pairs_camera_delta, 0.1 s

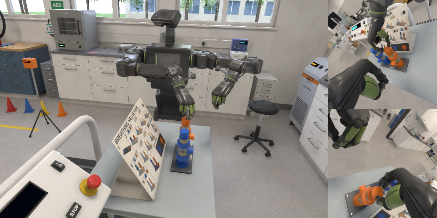R 112 32 1058, -4 91 42, 49 38 -78, 26, tips 15 27 124, 24 69 126, 6 68 125, -10 40 66, -21 39 59. L 272 -13 1100, -2 90 43, 77 -26 58, 0, tips 14 -44 118, 23 -47 124, 8 -49 125, -10 -43 56, -22 -42 51. Base. Camera 692, 3 -90 -43

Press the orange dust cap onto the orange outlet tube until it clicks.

R: position x=+0 y=+0 z=+0 grip=-9 thumb thumb_x=+0 thumb_y=+4 thumb_z=+0 index index_x=+0 index_y=-6 index_z=+0 middle middle_x=+0 middle_y=-5 middle_z=+0 ring ring_x=+0 ring_y=+0 ring_z=+0 little little_x=+0 little_y=+0 little_z=+0 | L: position x=+0 y=+0 z=+0 thumb thumb_x=-1 thumb_y=+6 thumb_z=+0 index index_x=+2 index_y=-3 index_z=+2 middle middle_x=-4 middle_y=-1 middle_z=+1 ring ring_x=-1 ring_y=-1 ring_z=-2 little little_x=+0 little_y=-1 little_z=-1 | base forward=+0 left=+0 turn_left=+0.0
